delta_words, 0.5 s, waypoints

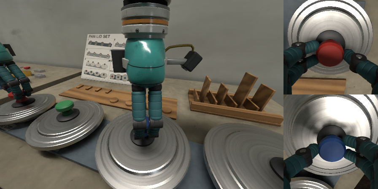R 3 146 155, -1 100 -1, 10 -1 -100, 32, tips 0 -25 145, 12 24 146, -12 25 147. L -388 147 280, 0 100 1, -95 0 31, 32, tips 0 25 145, 12 -24 146, -12 -24 147. Base. Head 19 29. Camera 235, 0 49 87, 100 0 0

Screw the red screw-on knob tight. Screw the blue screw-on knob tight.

R right 1 tipnear 1 cw 60 tipright 1 close 15t500512496i500492497m500489497 L right 1 cw 61 close 15t500485495i500511497m500511497 B500500500 E499500
